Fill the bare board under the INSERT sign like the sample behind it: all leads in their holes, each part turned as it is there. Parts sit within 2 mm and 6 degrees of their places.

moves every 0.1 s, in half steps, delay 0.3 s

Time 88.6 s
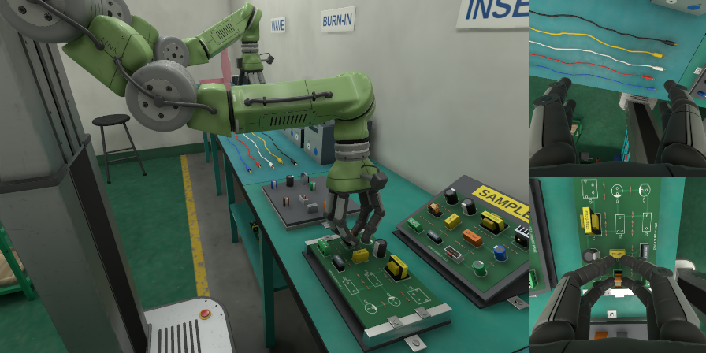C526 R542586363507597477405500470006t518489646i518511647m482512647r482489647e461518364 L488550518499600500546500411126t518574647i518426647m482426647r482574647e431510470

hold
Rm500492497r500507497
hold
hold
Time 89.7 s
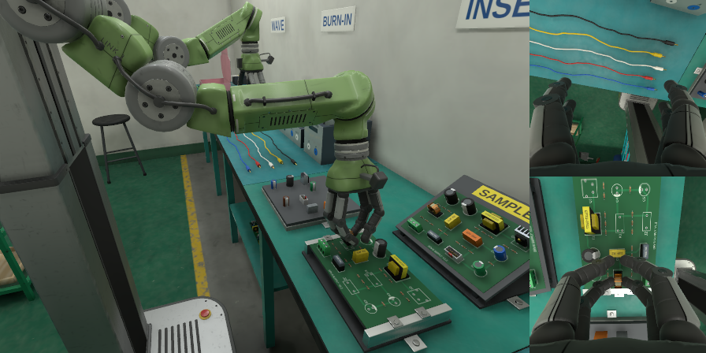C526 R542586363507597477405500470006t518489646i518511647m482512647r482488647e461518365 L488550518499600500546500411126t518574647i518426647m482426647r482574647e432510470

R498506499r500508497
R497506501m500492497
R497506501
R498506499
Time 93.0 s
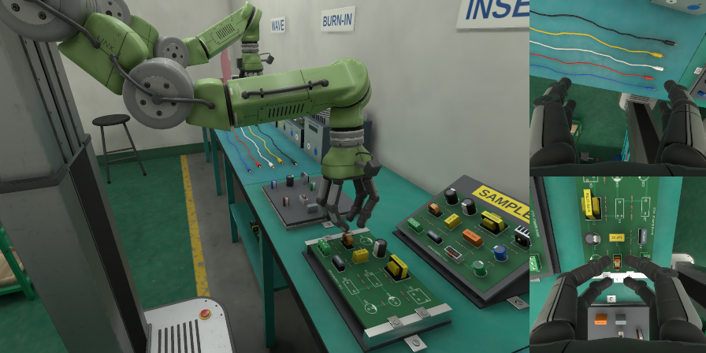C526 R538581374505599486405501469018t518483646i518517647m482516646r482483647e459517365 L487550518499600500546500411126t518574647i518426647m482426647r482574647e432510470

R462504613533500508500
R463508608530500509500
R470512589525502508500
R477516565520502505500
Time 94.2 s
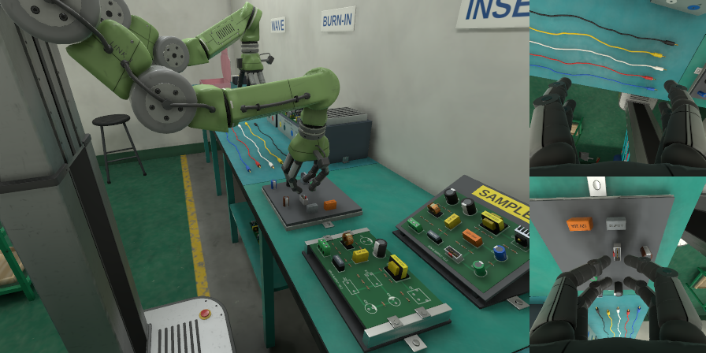C526 R523586417493597523405500470018t518483646i518517647m482516646r482483647e458520368 L487550518499600500546500411126t518574647i518426647m482426647r482574647e431510470

R498528499
R498532499
R498530499
R498520499
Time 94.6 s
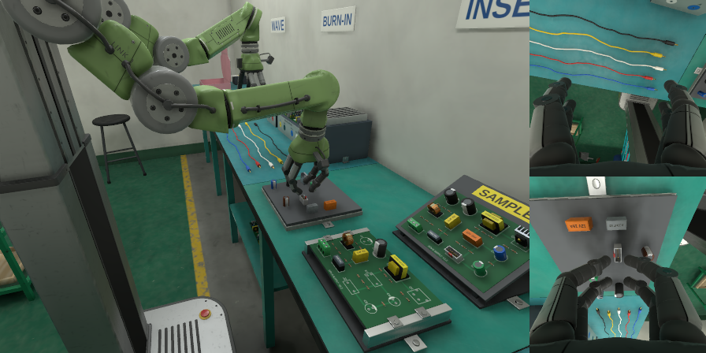C526 R523589418493597523404500471018t518483646i518517647m482516646r482483647e459521369 L487550518499600500546500411126t518574647i518426647m482426647r482574647e432510470

R497512498
hold
hold
Rt500505500i500495500m500495500r500505500
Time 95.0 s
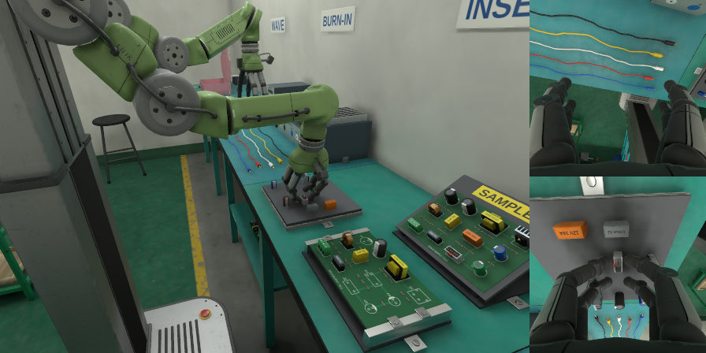C526 R523594418493597523404500471018t518483646i518517647m482516646r482483647e459522369 L488550518499600500546500411126t518574647i518426647m482426647r482574647e431510470

hold
hold
Rt500508497i500488496m500489496r500512495
Rt500514493i500479490m500481490r500520490
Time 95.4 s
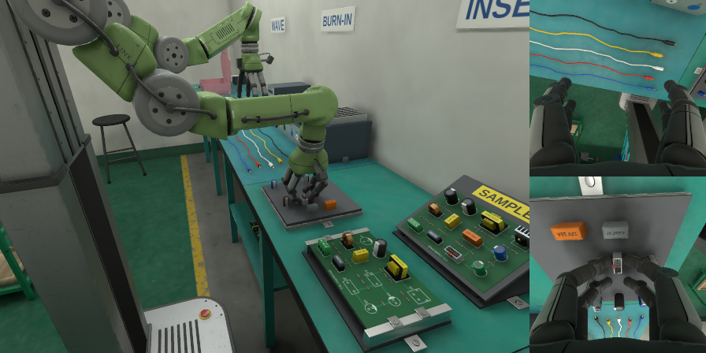C526 R523594418493597523404500471013t518486646i518515647m482514646r482486647e459522369 L487550518500600500546500411126t518574647i518426647m482426647r482574647e432510470

Rm500483491
Rt500510496i500485494m500491496r500510496
Rt500505498i500492497m500497499r500503499
Rt500504499i500494498m500499500r500501500
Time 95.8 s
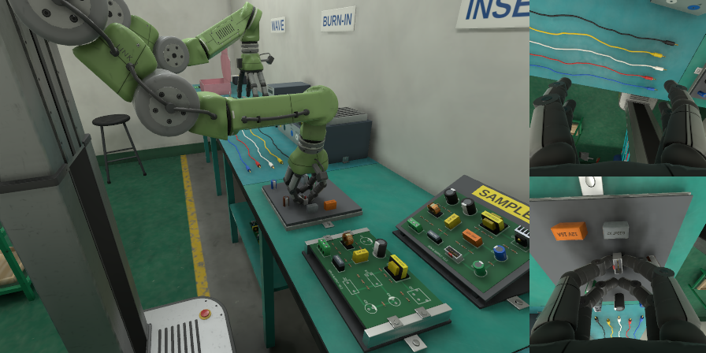C526 R523594418493597523404500471008t518488646i518512646m482506644r482494644e459522369 L487550518499600500546500411126t518574647i518426647m482426647r482574647e432510470

hold
Ri500494498m500499500
R498498499t500505498i500492497m500497499r500503499
R498492499t500506498m500496499r500504499
R498476499t500505498i500494498m500498499r500502499
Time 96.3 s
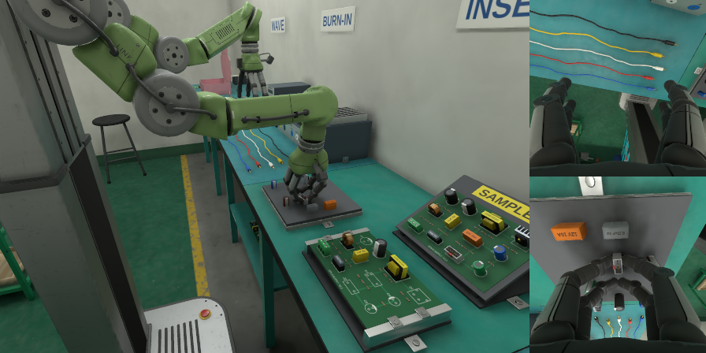C526 R523594418493597523404500471008t519488646i518512646m482507645r482494644e459522369 L487550518500600500546500411126t518574647i518426647m482426647r482574647e432510470

R498458499t500503499i500496499m500501500r500499500
R499450495500506500500
R501450487500514500500
R502462473500528500500i500495498r500501500
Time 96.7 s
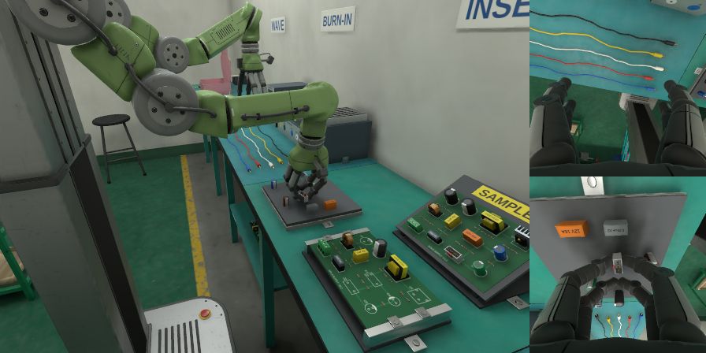C526 R523590418493597523404500471009t519488646i518512646m482507645r482493645e458521369 L488550518499600500546500411126t518574647i518426647m482426647r482574647e432510470

R504478455500546500500
R505492445500562500500t500504498i500494497m500498499r500502499
R507496439500570500500t500504499i500495498m500499500r500501500
R506498436500572500500i500494498m500498499r500502499
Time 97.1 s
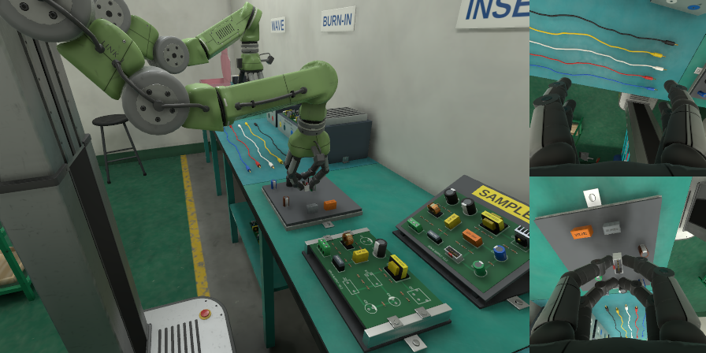C526 R524582412499597524400500492009t519488646i518513646m482508645r482493645e454521366 L487550518499600500546500411126t518574647i518426647m482426647r482574647e432510470

R506498436500572500500t500506498i500492498m500496499r500504499
R508498437500572500500i500491497m500495498r500504498
R508498437500572500500
R506498436498572499500t500505498i500493497m500498499r500502499
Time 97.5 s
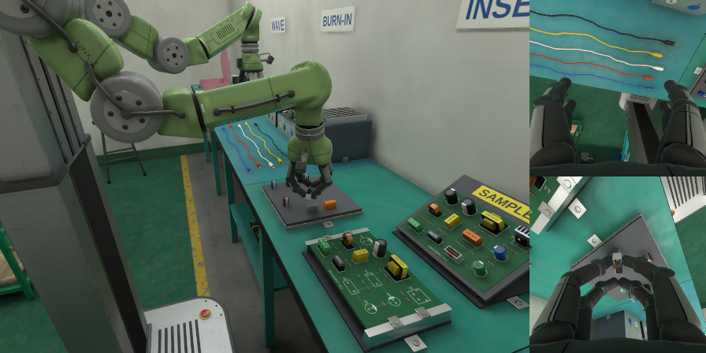C526 R526581400509597522407500538009t519488647i518512646m482508645r482493645e448522363 L487550518499600500546500411126t518574647i518426647m482426647r482574647e432510470

R507496439498572499500t500504498i500495498m500499500r500501500
R507498439500572500500t500503499i500496499m500500501r500500501
R508498437500572500500m500501501r500499501
R508498437499572502500
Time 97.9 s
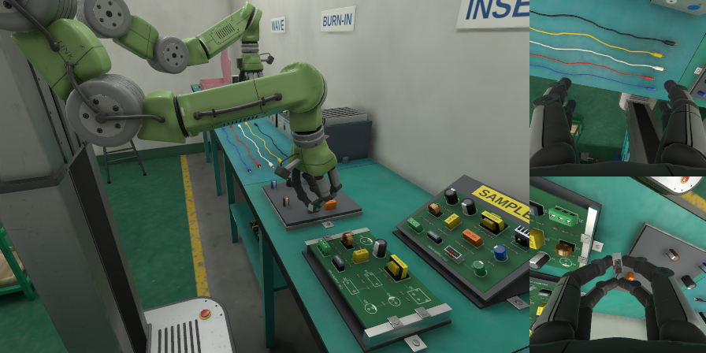C526 R528581385521597513446500584009t519488647i518512646m482507645r482494645e440522361 L488550518499600500546500411126t518574647i518426647m482426647r482574647e432510470

R509496438497572501500t500503499i500497499
R509496438498572499500t500502499m500501500r500499500
R508498437498572499500i500498499m500502500r500498500
R507498439500574500500
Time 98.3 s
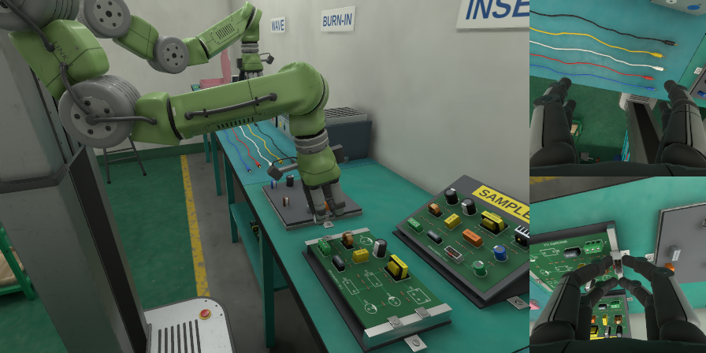C526 R531580371524597501497500600009t519488647i518513647m482508646r482493646e439523361 L487550518499600500546500411126t518574647i518426647m482426647r482574647e432510470

R508496440500574500500
R509496438500572500500t500504499i500495498m500498499r500502499
R510498436497572501500t500505498i500492497m500495498r500505498
R509498438497570501500
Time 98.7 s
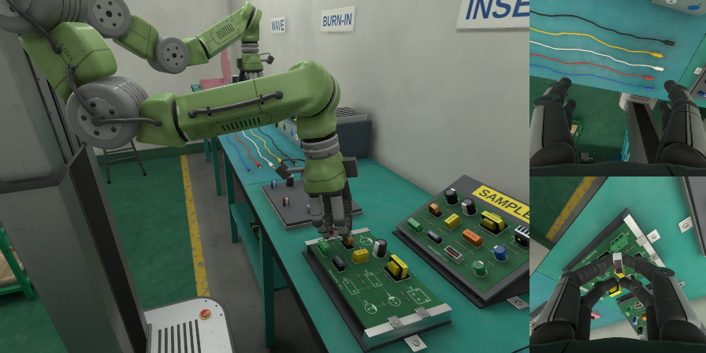C526 R533580357521597488550500586010t519488647i518513647m482510646r482491646e443523362 L487550518500600500546500411126t518574647i518426647m482426647r482574647e432510470

R508500440500568500500
R505508449500558500500i501494498m500499500r500501500
R503520464500542500500t500503499
R502530478498524499500
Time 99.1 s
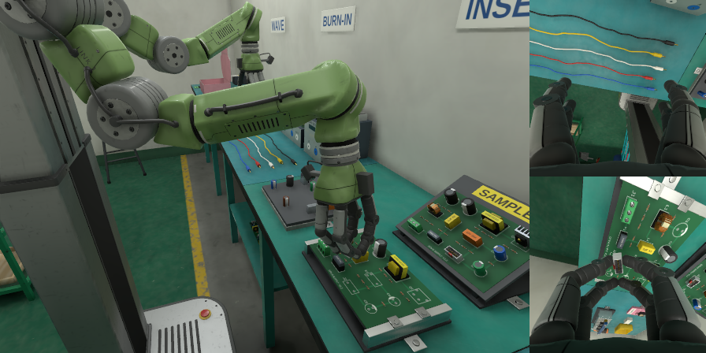C526 R535580343512597479587500549009t519488646i518513646m482507645r482494645e451524361 L488550518499600500546500411126t518574647i518426647m482426647r482574647e432510470

R501536491498510499500m500499500
R498532499r500501500
R497520501i501495499m500499500r500500501
R499508502t500503499i501496499m500501500r500499500
